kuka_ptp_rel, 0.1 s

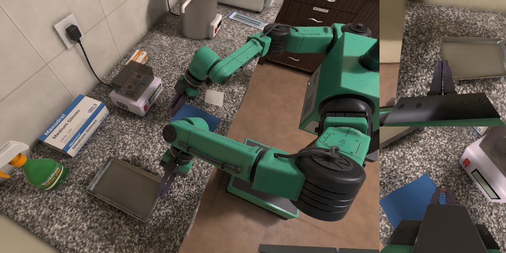R joints 86 -12 -83 60 69 -64 25, 557 226 904, 35 43 -83, 77 -64 0, 13. L joints -30 121 14 92 -106 74 119, 452 497 887, 15 65 -75, 98 1 20, 2. Torso joints 652. Camera 323 575 1485, 22 -47 -86, -91 -42 0

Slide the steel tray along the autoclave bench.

R: PTP_REL {A1 -0.18, A2 -0.68, A3 -0.05, A4 -1.62, A5 0.24, A6 0.48, A7 -0.96}
R: GRIP(10.0)
L: PTP_REL {A1 1.11, A2 0.50, A3 -0.21, A4 3.64, A5 0.05, A6 2.01, A7 3.43}
L: GRIP(0.0)
